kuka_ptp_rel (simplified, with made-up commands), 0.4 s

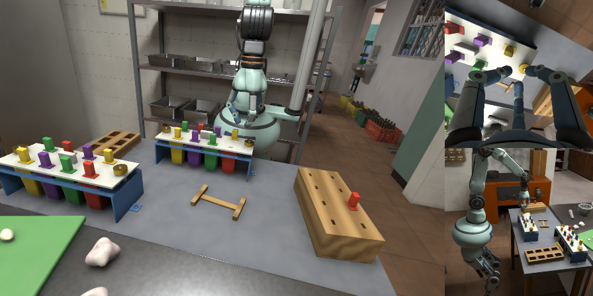R joints -10 1 125 0 46 -77, 342 68 170, 0 2 -100, 4 100 2, 26, tips 0 -21 146, 18 11 146, -18 10 146. Torso joints 280. Base. Camera 947 177 383, -86 -24 -45, -31 95 8

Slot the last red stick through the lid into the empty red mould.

PTP_REL {A1 -8.09, A2 6.45, A3 -8.05, A4 -1.69, A5 1.63, A6 25.73}
GRIP(28.0)
SET_middle({middle_x 0.5, middle_y 0.4, middle_z 1.0})
